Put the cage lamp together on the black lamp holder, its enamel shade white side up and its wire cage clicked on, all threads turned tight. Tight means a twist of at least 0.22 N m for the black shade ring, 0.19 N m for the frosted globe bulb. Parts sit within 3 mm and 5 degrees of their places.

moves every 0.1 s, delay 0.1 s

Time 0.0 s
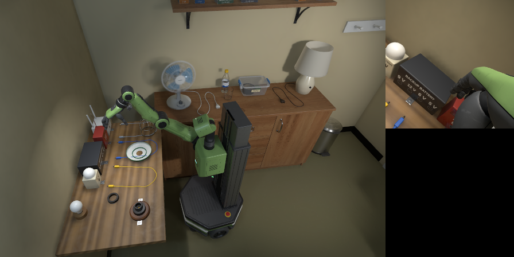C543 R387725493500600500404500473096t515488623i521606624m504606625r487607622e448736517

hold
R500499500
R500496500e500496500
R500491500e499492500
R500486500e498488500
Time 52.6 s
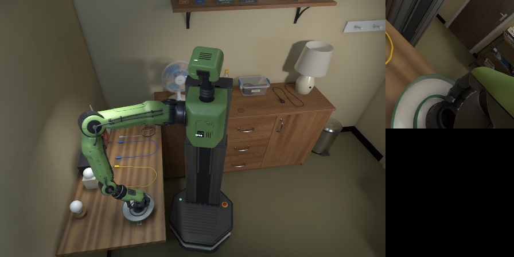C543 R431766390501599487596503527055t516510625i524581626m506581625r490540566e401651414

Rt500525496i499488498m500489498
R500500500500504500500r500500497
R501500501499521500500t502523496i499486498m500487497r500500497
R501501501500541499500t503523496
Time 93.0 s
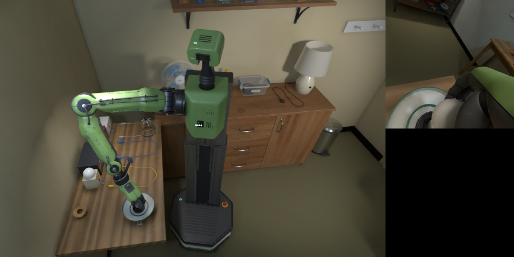C543 R431752389491599506581510442054t513511624i524581625m506580625r490541562e393639429

R500498504496443500500t502501500i499495500m500496501
R500499503493450497500
R500500502493465496500t501502500i500499500m500499500
R500501501496484498500t501510500i500497500m500497499r500500499
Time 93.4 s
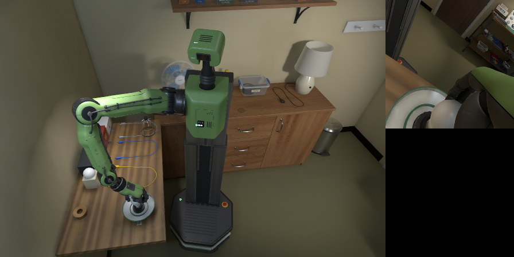C543 R432751390493599492599508513050t515512624i524577626m506578626r490541566e401634413

Rt501520498i499493499m500494498r500500497
R500500501500500500500t501525495i499489498m500490497
Rt501523495r500500497
Rt502524495i499487498m500488497r500500497
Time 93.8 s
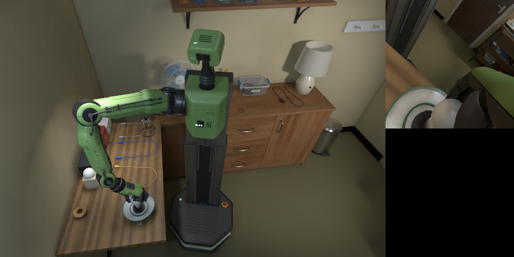C543 R431751390495599489598507521046t515515624i524577625m506577625r490541563e402635411

R502499500503511501500
R502499499507528504500r500500497
R501499499508544503500
R501499499505555501500r500501497
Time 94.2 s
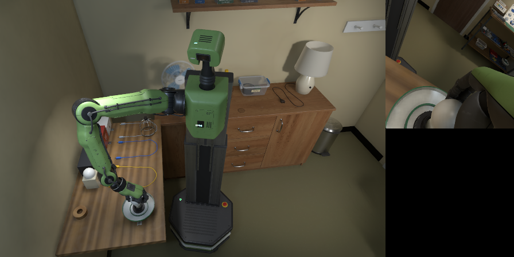C543 R431751390490599497599510497046t514515624i524576625m506576625r490541560e401634413

R501501499502560499500
R501502500500561499500t503524496i499489498m499491498r500501498
R501500499500561499500t504522496i499490498r500501498
R500498499502561499500t504520497i499491499m500492499
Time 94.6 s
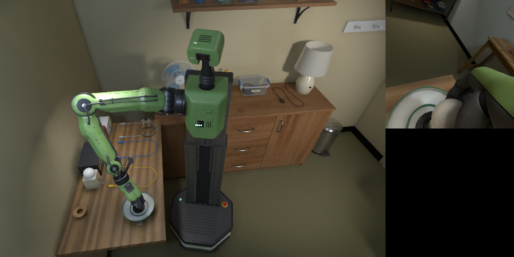C543 R431752390493599508564510424045t513515624i524576625m506576625r490542557e392639429

R499496500503557498500t502510499i499496499m500496499r500501500
R500496500503551499500t500499500i500499500m501500500r500499501
R501497500501528500500t500498500i500501500m500501500
R502499500499492501500t500496500i500501500m500501499
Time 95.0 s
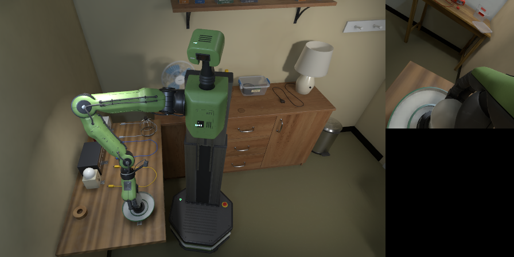C543 R431751390503599513495513401049t513514624i524578626m506578625r490542557e393639426

R502501501497463501500t500496500i500503500m500502499
R500503501497448501500
R500503500497442501500m500502500
R501500498499440501500m500501500
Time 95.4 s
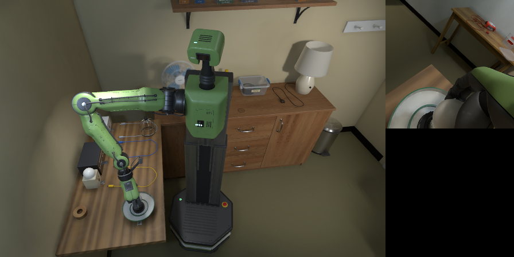C543 R431752390496599510546511412055t513510624i524581626m506581625r490541557e391641434

R502498499500440501500t501500500r500500502
R502497501500440501500t501501500r500499505
R501498503497443500500t502506500i499495500m500496501r500499509
R499499503493448497500
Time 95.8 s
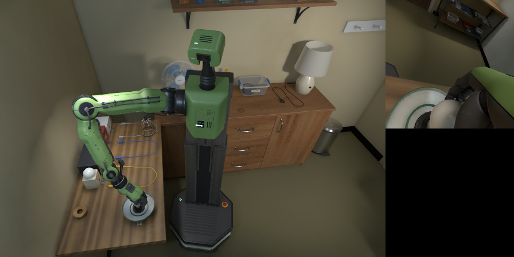C543 R432751390489599501597511477055t514510624i524581626m506581625r490541560e397636420

R499500502494469497500t501505500m500496501
R500500501501505501500m500499500
R501499499507535503500t500512499i500494499m500495499r500500498
R501500499506552501500t501521496i499490498m500491497r500500497
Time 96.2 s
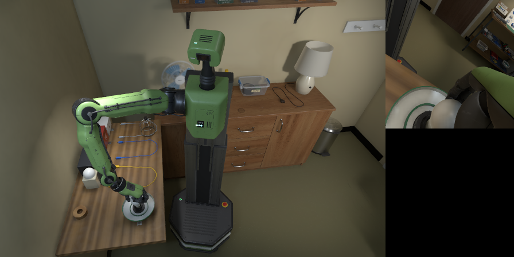C543 R431751390490599496600510499049t514514624i524578626m506578626r490540566e401634413

R501502499502558499500t502523496i499488498m500490497
R500502499500560499500t503525495i499487498m500489497r500500497
R500501499500561499500r500500497
R500499499502561498500
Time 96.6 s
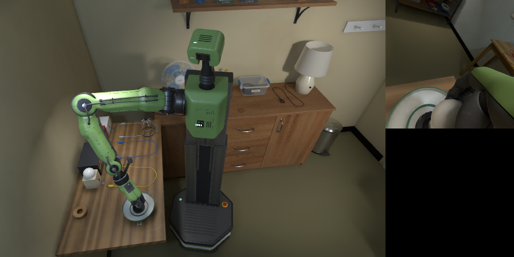C543 R431752390493599508568510427046t513515624i524576625m506576625r490540562e393638428

R499497500502557498500t502514498i499493499m500494499r500500499
R499497501503551499500t501501500i500499500m500499500r500500502
R500497500502534500500t500498500i500501500m500501500
R502498500500499500500t500497500i499502500m500502500
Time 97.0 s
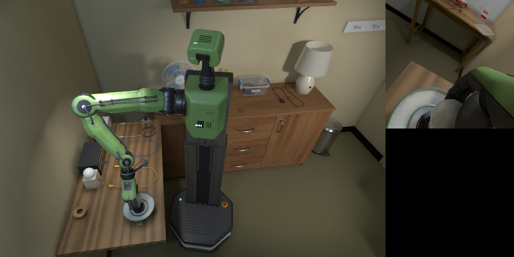C543 R431751390503599513498513401048t514515624i525578626m506578626r490540562e392640430

R502500501498468500500t500497500i499502500m500502500
R501503502497450501500
R500504501497443502500t500499500
R501501499498440501500
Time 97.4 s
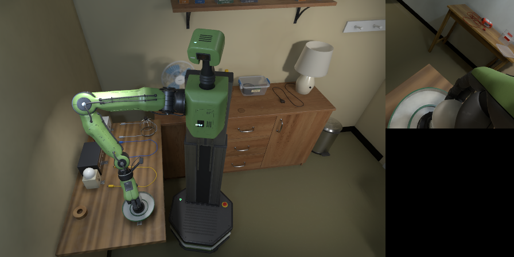C543 R431752390496599510542511410054t513511624i524580626m506581626r490540563e391641433

R502498499500439500500m500500499
R502497501500439501500t501501500i500501500r500500501
R501498502498442500500t502506500i500495500m500495500r500500503
R500499502494448498500m500496500
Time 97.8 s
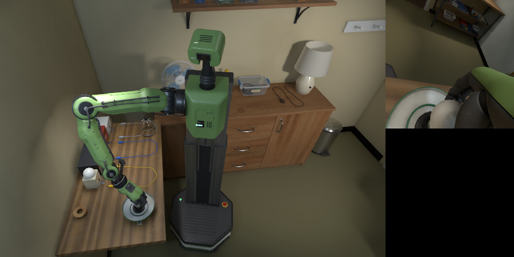C543 R431751390489599502596511473053t514512624i524580626m506580625r490540563e396636421

R500500502494463497500m500496501
R500500501500497500500t500506499m500498499
R501500500506530502500t500515498i499493499m500494498r500500497
R500500499506550501500t502524496i499489498m500490497
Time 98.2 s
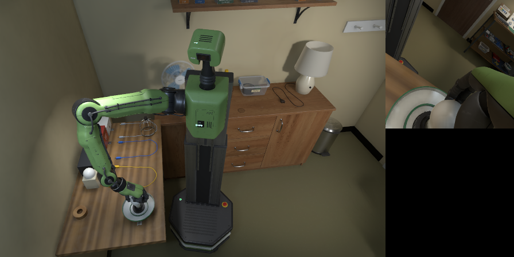C543 R432751390491599496600509502049t514514624i524578626m506578625r490540566e402634412

R500501499503558500500r500500497
R500502499500560499500t504525496i499488498m499489498r500500497
R501502500500560499500
R500500500501560499500t504525495r500500497
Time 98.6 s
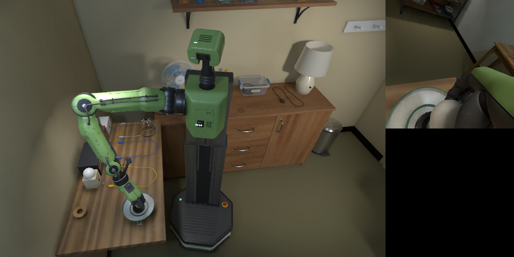C543 R431752390493599507570510430046t513515624i524576625m506577625r490541561e393638428

R499498500502558498500t503517498i499493499m500493499r500500499
R499497501503553498500t501504500i500498500m501498500r500500501
R500498501502540499500t501498500i500501500m501501500
R501498500500506500500t500497500i500501500m500501499
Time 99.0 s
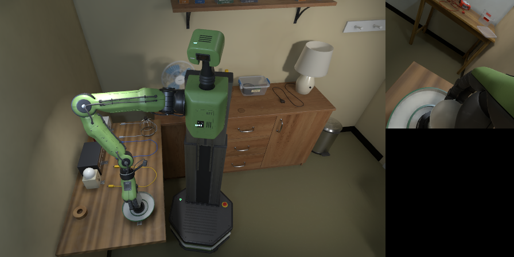C543 R431751390503599513501513401048t513515624i525578626m506578626r490541560e392640431

R503500500498474501500t501496500i500502500m500502499
R501502501497452501500
R501504502497443502500
R501502500498440501500
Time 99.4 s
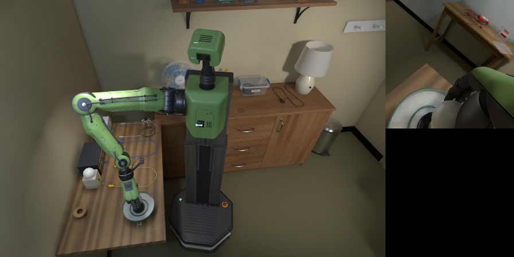C543 R431752390497599510538511408054t513511624i525580626m506581625r490541561e391641433

R502499499500440501500
R501497500500440501500t500501500i499501500r500500502
R501497502499441501500t502505500i499495500m500496501r500500505
R500498503495446498500t502506500
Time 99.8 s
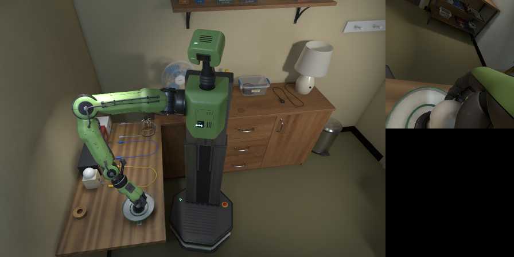C543 R431751390489599502594511469054t513511624i524580626m506581625r490540562e396636422

R500500503492454496500m500495500
R500501502494473496500i500497499m500498499
Rt500513498i499493498m500494498r500500498
R500500500t500523496i499489498m500491497r500500497
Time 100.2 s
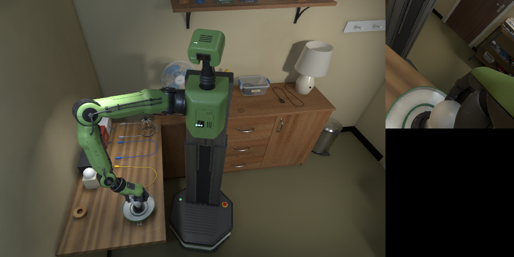C543 R432751390495599490598507521049t515513625i524577626m506578625r490541566e402634412

R500500500500500500500t501525495i499488498m500490497
Ri499487498m500489497r500500497
Rr500500497
R501499500501503500500
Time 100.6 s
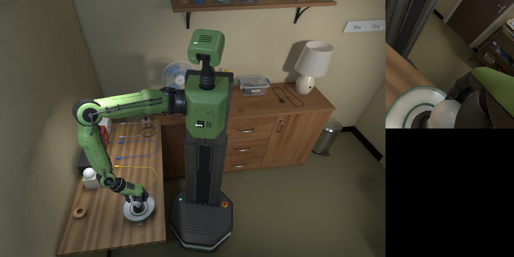C543 R431751390495599489598507521047t515515624i524577625m506577625r490541562e402635411

R501499500504517502500t501524495r500500497
R501499499508535504500
R501499499507549502500
R500500499504556500500r500501497
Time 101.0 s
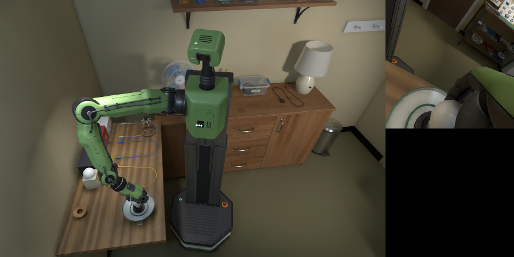C543 R431751390489599500599511489046t513515624i524576625m507577625r490541559e401634414

R500502499501560499500
R500502499500560499500
R500500499501560499500t505524495r500501499
R499498500502559499500t504518498i499491499m500492499
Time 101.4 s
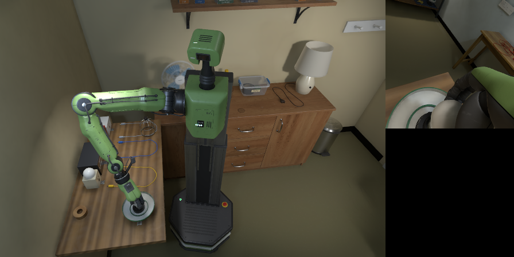C543 R431752390494599509558510419046t511515624i524576625m507577625r490542556e392639431

R499497500503555499500t502506500i499497500m500497500
R500497501502545499500t500499500i500500499m500500499r500499501
R501498501501513500500t499497499i500501499m500501499
R502500500499479500500t499496499i500502499m500502499
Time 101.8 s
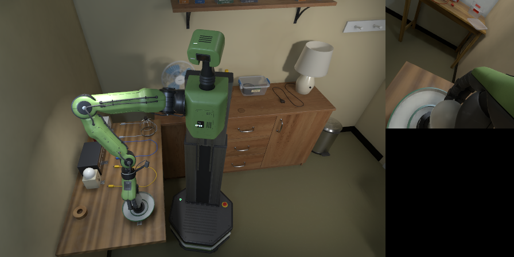C543 R431751390504599513493513401049t512515624i525579625m507579625r490542556e393640428

R501502501497455501500i500502500
R501503502496444502500t500498500
R501502500498440501500
R501499499500439501500
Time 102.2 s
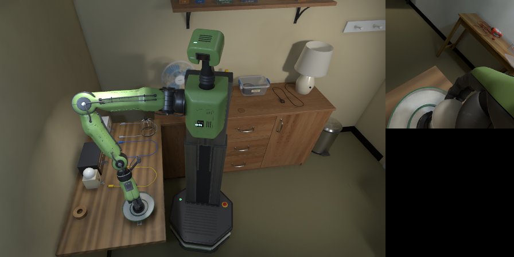C543 R431752390495600508553510416055t512511624i525580625m507581625r490541557e391641434

R501497500500440501500
R502497501499441501500t503504501i499497501m500498501r500499509
R501499503496445499500t503506501i499495501m500496501
R500500503493453496500i499495500
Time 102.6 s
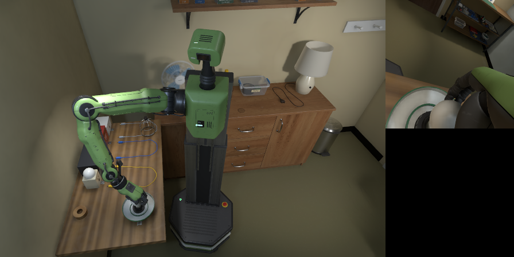C543 R431751390489599500598511485052t513512624i524580626m507580625r490540561e398635419

R500500501497483498500t501500500i499500500m500499500
R500500499504518502500t500508499i499496499m500497499
R500500499506544502500t500517498i499492499m499493498r500500497
R500501499504556500500t501524496i499487498m499489497
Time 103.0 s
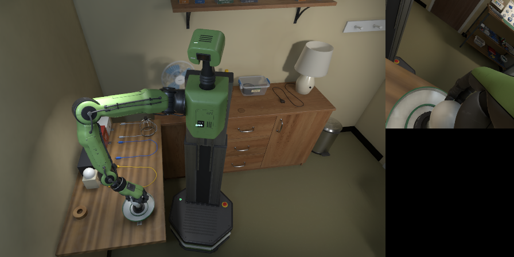C543 R431751390490599498599510493049t514514624i524578626m507579625r490540566e401634413

R500502499501560499500t502523496r500500497
R500502499500560499500t503524495i499486497m500488497r500500497
R500501499501560499500
R499499499502560498500t503520496i499489498m500490498r500500498
